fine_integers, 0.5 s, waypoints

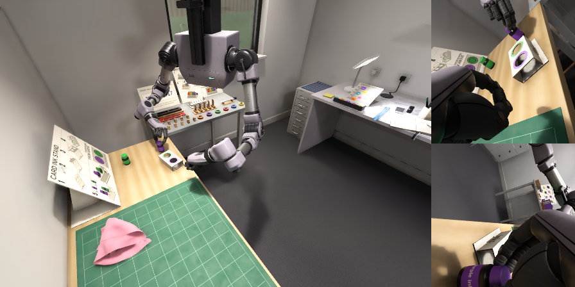R 315 -175 71, 52 15 -84, -9 99 12, 23, tips 15 26 124, 22 63 125, 5 65 126, -12 41 58, -27 38 53. L 462 151 93, 26 -20 -95, 15 98 -17, 0, tips 33 -78 95, 26 -110 122, 5 -40 64, -11 -37 59, -27 -36 54. Base. Camera 973 529 731, -71 -37 -60, -44 90 -3
31548,-17485,7121,-770,25796,1880,2277,1493,2635,12444,2192,6338,12507,500,6487,12575,-1157,4109,5770,-2732,3832,5298,46212,15078,9296,1774,28511,-2675,0,3305,-7807,9461,2640,-10958,12155,500,-4007,6350,-1120,-3724,5883,-2685,-3624,5449,0,0,0

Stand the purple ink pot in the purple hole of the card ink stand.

34394,-11415,11547,-767,25793,1884,791,1686,4165,12082,2094,5664,12310,500,5606,12263,-1156,4199,5589,-2730,3922,5107,46246,15030,9303,1774,28508,-2676,0,3300,-7801,9458,2647,-10975,12149,500,-4048,6382,-1099,-3729,5899,-2656,-3582,5480,-2,-14,-2
